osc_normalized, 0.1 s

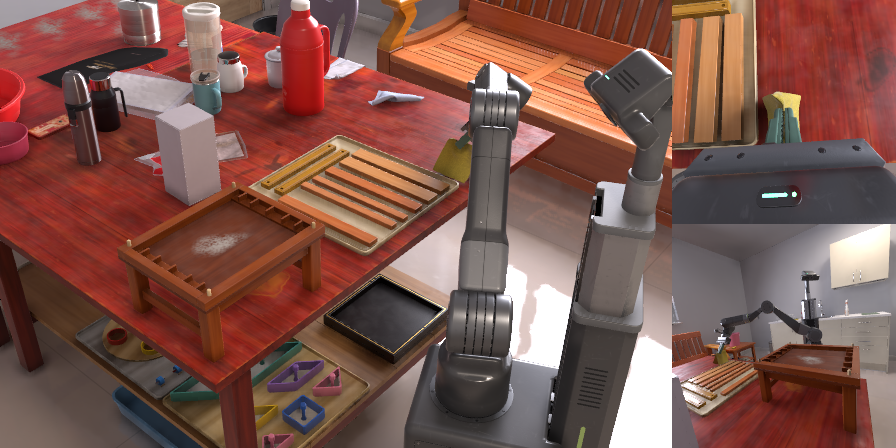R 216 -752 91, 54 -23 -81, -39 -92 0, 3. Base. Camera -37 1224 1201, 24 -79 -57, -96 -28 -1

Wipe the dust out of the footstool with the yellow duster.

[0.067, 0.082, 0.104, -0.001, 0.000, 0.069, 0.99, 0.000, 0.000, 0.000]
